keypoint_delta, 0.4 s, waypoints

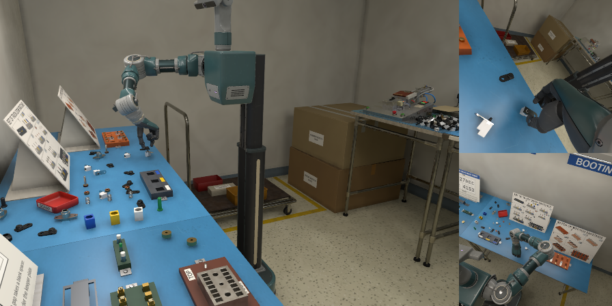R -362 435 1480, -1 100 0, 59 1 80, 16, tips 15 25 124, 15 69 125, 6 44 74, -10 41 66, -21 39 60. Base. Camera 1389, 0 30 95, 100 -1 0

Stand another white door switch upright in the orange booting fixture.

R499527499503501504497500497t500500500i500499500m500500500r500500499l500500500 B500500500
